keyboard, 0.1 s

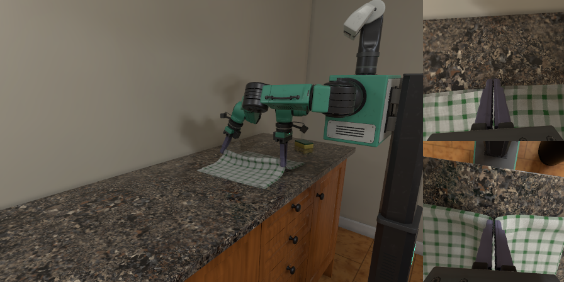R 302 357 1058, 4 100 -3, -64 0 -77, 3. L 57 357 1261, -34 90 28, 63 0 78, 2. Camera 405, 0 24 97, 100 0 0

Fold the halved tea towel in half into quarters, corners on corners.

R> r1 x1 L> r1 x2
